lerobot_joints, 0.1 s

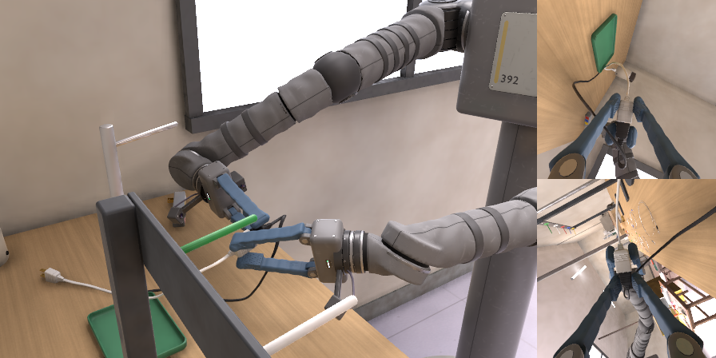R joints 83 4 129 47 75 148 -83, 683 -238 159, 26 96 -9, -28 -1 -96, 20. L joints 49 -14 -25 40 98 -43 38, 736 -227 143, 45 -88 -14, 30 0 95, 25. Camera 1201 241 575, -68 -60 -42, -66 75 -1
{"right_j1.pos": 82.5, "right_j2.pos": 3.7, "right_j3.pos": 128.5, "right_j4.pos": 46.6, "right_j5.pos": 74.5, "right_j6.pos": 148.3, "right_j7.pos": -83.0, "right_grip.pos": 16, "left_j1.pos": 49.3, "left_j2.pos": -14.1, "left_j3.pos": -25.2, "left_j4.pos": 40.3, "left_j5.pos": 97.7, "left_j6.pos": -43.0, "left_j7.pos": 38.1, "left_grip.pos": 20}

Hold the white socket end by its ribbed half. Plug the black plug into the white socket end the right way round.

{"right_j1.pos": 80.4, "right_j2.pos": 5.7, "right_j3.pos": 127.6, "right_j4.pos": 40.2, "right_j5.pos": 80.6, "right_j6.pos": 143.5, "right_j7.pos": -76.2, "right_grip.pos": 1, "left_j1.pos": 49.5, "left_j2.pos": -14.3, "left_j3.pos": -25.2, "left_j4.pos": 39.8, "left_j5.pos": 97.5, "left_j6.pos": -42.6, "left_j7.pos": 38.0, "left_grip.pos": 0}
